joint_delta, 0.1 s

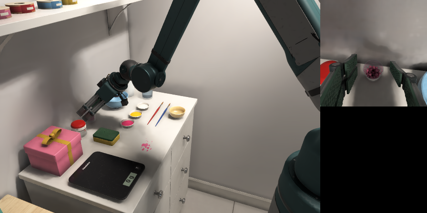R joints 17 42 154 21 50 -31, 948 -189 863, 70 8 -71, 11 -99 0, 86. Torso joints 176. Camera 279 616 1441, 32 -81 -49, -93 -37 0

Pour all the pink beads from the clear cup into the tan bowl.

R500500500500500500460
